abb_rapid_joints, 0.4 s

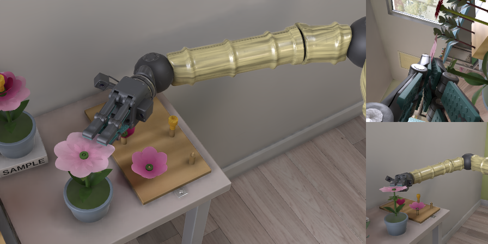R joints 92 57 81 109 15 -55 -14, 646 -61 163, -25 95 16, -7 15 -99, 3. Torso joints 406. Camera 188 337 951, 36 -52 -77, -77 -64 7
MoveAbsJ [92.0,56.7,81.1,109.3,15.2,-54.6,-13.9], vmax, fine, tool0;
g_MoveTo 2.8;
Set_torso [406.2];

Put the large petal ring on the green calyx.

MoveAbsJ [94.2,56.7,79.0,109.3,11.8,-53.9,-11.7], vmax, fine, tool0;
g_MoveTo 0.0;
